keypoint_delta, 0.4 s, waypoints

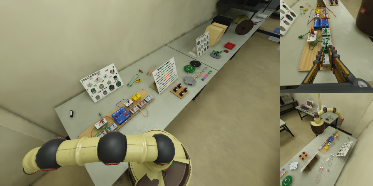R -452 928 199, 59 59 55, 68 0 -74, 15. Base. Camera 1076, 1 79 61, 100 -1 0

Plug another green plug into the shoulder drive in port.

R498534495516501484494501504 B500501500
